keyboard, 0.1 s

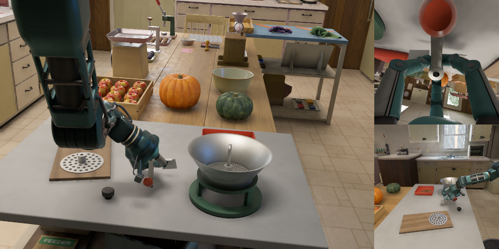R -70 565 1024, 23 74 63, -86 -15 49, 15, tips 0 -17 152, 13 8 152, -14 8 151. Base. Camera 1430, 2 40 92, 100 -5 0

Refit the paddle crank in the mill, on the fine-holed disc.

> d6 r25 s1 k4 q3 l1 x15 thumb 0 1 -1 index -2 -2 -1 middle 0 -1 -1
